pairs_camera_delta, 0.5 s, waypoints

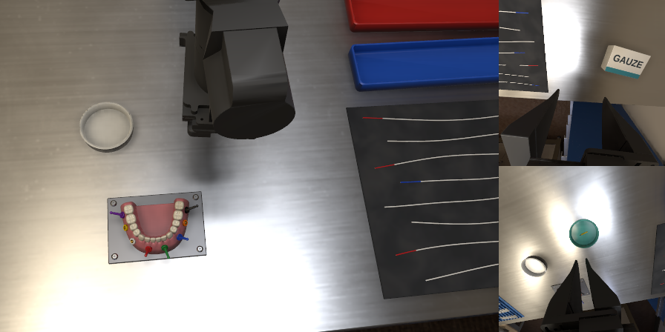R -31 -89 561, -11 39 91, 99 4 11, 14. L 530 22 536, -8 34 94, 100 3 8, 75. Camera 564, 11 -36 -93

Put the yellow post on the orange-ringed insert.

R: position x=+2 y=-8 z=+14 rotation rx=-0.3 ry=+0.2 rz=+0.1
